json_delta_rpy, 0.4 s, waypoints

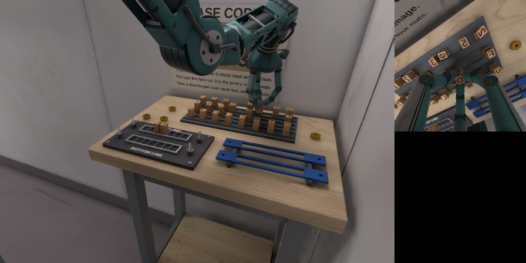R 601 24 81, 2 -5 -100, -63 -78 3, 16, tips 0 -18 153, 12 7 152, -16 9 153. Base. Camera 0 -308 354, 61 62 -50, 70 -71 -1

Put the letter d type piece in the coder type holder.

{"arm": {"position": {"x": -70.6, "y": 36.4, "z": 14.0}, "rotation": {"roll": 0.3, "pitch": 0.4, "yaw": 0.0}, "grip": 0.01, "thumb": {"thumb_x": 0.0, "thumb_y": 10.0, "thumb_z": -4.0}, "index": {"index_x": -7.0, "index_y": -5.0, "index_z": -4.0}, "middle": {"middle_x": 12.0, "middle_y": -8.0, "middle_z": -6.0}}}
